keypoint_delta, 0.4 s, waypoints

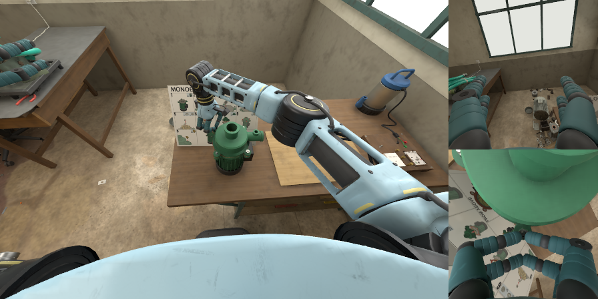R -50 481 410, 9 99 -8, -52 -3 -85, 3, tips 19 -9 109, 19 10 109, -19 5 108, -19 -6 108. L -456 148 320, -12 7 99, 98 14 11, 112, tips 19 66 131, 19 -66 131, -19 -66 131, -19 66 131. Base. Camera 675, 0 84 53, 100 0 0

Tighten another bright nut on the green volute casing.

R508501507506498489496501513t500508494i500490492m500492494r500508494 L500500500i500500500m500500500 B500500500
